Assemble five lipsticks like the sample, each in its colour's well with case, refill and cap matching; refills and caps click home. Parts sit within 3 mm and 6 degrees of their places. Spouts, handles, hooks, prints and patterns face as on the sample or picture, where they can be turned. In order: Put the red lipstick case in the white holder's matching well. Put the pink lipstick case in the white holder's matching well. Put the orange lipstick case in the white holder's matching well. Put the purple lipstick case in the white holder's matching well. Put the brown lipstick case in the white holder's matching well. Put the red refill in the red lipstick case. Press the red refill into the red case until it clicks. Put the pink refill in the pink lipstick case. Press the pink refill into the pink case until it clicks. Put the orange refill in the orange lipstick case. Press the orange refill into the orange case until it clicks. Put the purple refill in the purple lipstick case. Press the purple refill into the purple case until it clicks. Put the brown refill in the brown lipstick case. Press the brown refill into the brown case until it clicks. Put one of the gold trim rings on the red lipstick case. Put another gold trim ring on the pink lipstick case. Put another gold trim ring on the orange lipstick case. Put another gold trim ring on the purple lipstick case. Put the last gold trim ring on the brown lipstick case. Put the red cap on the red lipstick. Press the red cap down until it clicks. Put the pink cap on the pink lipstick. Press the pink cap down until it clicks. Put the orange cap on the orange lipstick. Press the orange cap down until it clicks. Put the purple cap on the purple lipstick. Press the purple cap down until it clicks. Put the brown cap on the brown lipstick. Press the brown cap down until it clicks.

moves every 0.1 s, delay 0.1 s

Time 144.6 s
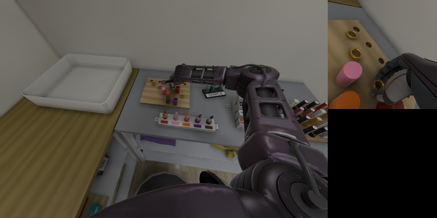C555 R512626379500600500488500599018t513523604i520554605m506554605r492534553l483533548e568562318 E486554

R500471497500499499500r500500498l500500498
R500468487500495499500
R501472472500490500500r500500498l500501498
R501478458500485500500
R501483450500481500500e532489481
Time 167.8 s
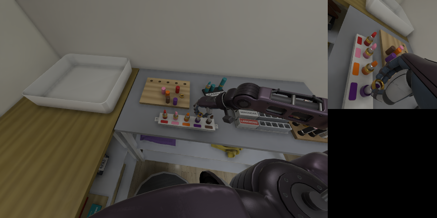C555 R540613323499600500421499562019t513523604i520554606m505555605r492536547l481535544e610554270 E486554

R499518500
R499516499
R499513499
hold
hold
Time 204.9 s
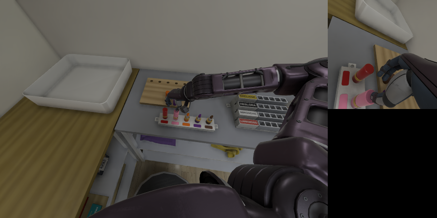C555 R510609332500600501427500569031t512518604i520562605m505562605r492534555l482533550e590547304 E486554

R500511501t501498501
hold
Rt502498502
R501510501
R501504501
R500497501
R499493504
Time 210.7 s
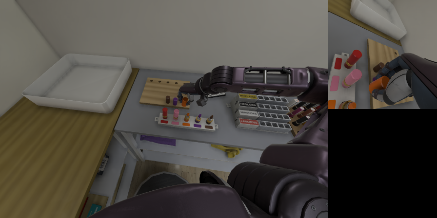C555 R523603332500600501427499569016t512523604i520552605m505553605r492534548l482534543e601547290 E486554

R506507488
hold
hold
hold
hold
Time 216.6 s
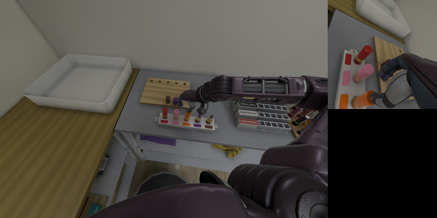C555 R523609330500600500427500569033t512517604i520562606m505562606r491534555l482532550e601550291 E486554

Rt501501501
hold
R500509501
R500502501
R500495502t501500502
R499492504501501501500
R497491505501504501500
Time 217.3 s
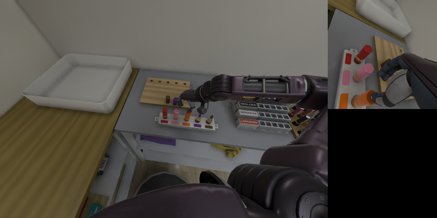C555 R523608330501600499427501569032t513517605i520562606m505562606r491534555l482532550e601549290 E486554

R494494510501508500500t500500499
R491497517500512500500
R489502523500516500500
R488505526500518500500e480495524
R488508527501519500500
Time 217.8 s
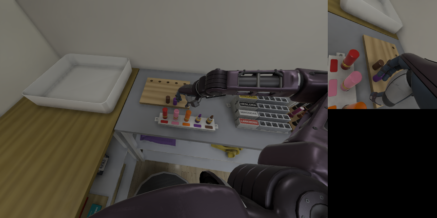C555 R520606336500600500439500579032t513517605i520562606m505562606r491534555l482532550e597548296 E486554

R488509527501519500500
R489511524500517500500
R490512521500515500500
R493512515501511500500
R495511508501507500500
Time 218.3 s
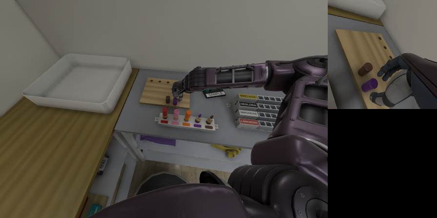C555 R515611349500600499465500594032t513517604i520562606m505562606r491534555l482532550e586548307 E486554

R498506503
hold
hold
hold
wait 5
R499503499
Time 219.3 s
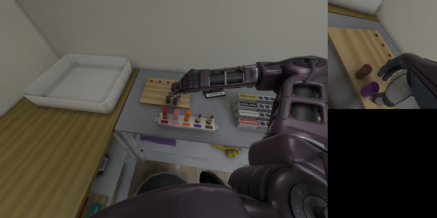C555 R514614351500600500471500596032t513517604i520562606m505562606r491534555l482532550e583550309 E486554

R499508499
R499516499
R500520499
R500518499e496505503
R499513499e496504502
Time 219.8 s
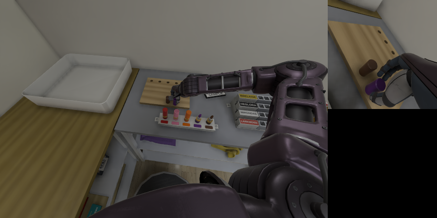C555 R514620351500600500471500596032t513517604i520562606m505562606r491534555l482532550e583553310 E486554

R499506499
hold
R500500499
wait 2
Rt500505500i500493500m501494500
hold
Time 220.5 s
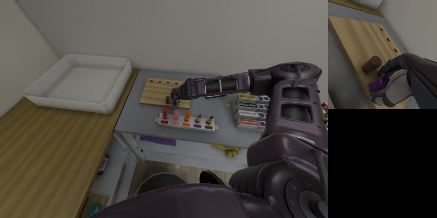C555 R514624351500600500471500596032t513517604i520562606m505562606r491534555l482532550e582554310 E486554

Ri500493499m500494499
Rt499504500i500493499m500494499
Rt499504500i500494500m500494500
Rt500499500i500501500
Rt501506498i499498499m500499499
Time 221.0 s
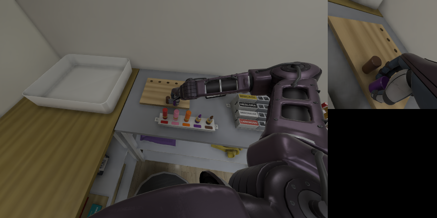C555 R514624351500600500471500596019t512521605i520553606m505553606r491534555l482532550e582554310 E486554

Rt502513496i499496498m499497497r500500498l501501498
Ri499495498
Rt500511497i499494498m500495498r500500498
R499496499i499493498r500500498l500500498
R500490499t500511497m500494498r500500498
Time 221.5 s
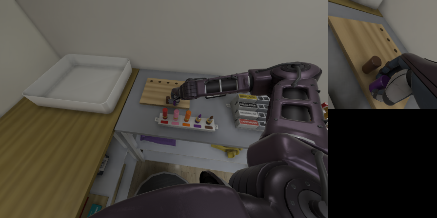C555 R514624351500600500471500596017t513523604i520553605m505553605r492534553l482533548e582554310 E486554

R504481495500498499500r500500498l500500498
R510471487500495499500t501512497r500500498l500500498
R518464478500491500500r500500498
R527464470500487500500t501513497i499493498m500494498r500500498l500501498
R534471464499483500500t501515496i499492498m500493497r500501498
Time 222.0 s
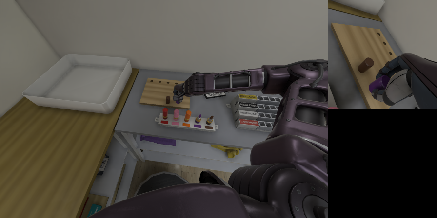C555 R518613347500600500465500594017t513523604i520553605m505553605r492534550l482533545e589550304 E486554

R537478459499482500500r500501498l500501498
R537486459499482500500
R534495461500483500500r500501499l500501499
R526503470500486500500
R516509481499491500500
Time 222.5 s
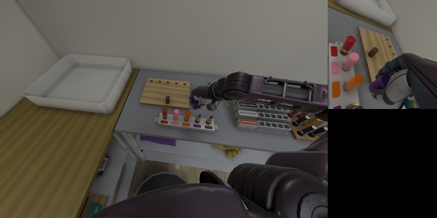C555 R536604328500600500440500580017t513524604i520552605m505553605r492535548l482535543e608552277 E486554

R507509492499496499500
R501506498
hold
hold
hold
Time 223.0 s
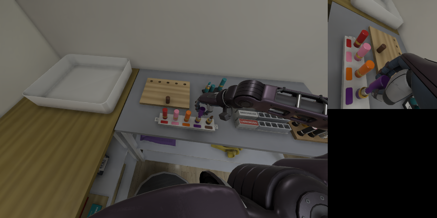C555 R540607323500600500433500575017t513524604i520552605m505553605r492536548l481535543e611555269 E486554

hold
hold
R499500501
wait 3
R499501500500500502500
R500501499499500504500
R500502499498500505500e501505493
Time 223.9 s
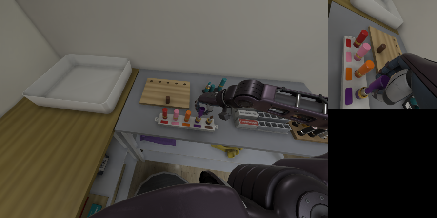C555 R540607324500600500434500575017t513524604i520552605m505553605r492536548l481535543e611555269 E486554

R500504499
R499506500
R499506500
R499506500
R499506500
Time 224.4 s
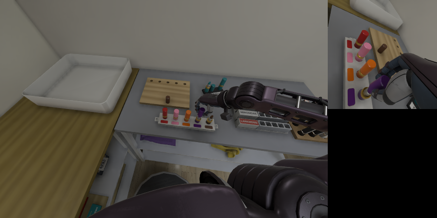C555 R540608323495600498434498575017t513524604i520552605m505553605r492536548l481535543e611555268 E486554

R499506500
R499506500
R499506499
R499506500
R499506500i498491497r500501499
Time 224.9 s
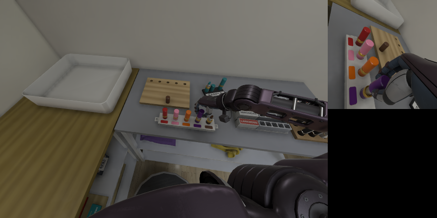C555 R540611323495600498434498575017t513524604i520552605m505553605r492536548l481535543e611555268 E486554

R499506500
R499506500
R499506500
R499506500
R499505499
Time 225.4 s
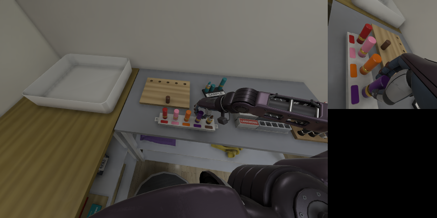C555 R540614324495600498434498575017t513523604i519552605m505553605r492537547l481535543e610555269 E486554

R499503499
hold
hold
Rt501509498i499495499m500496499
Rt500502500i500499500m500499500
Rt500498500i500502500m500502500
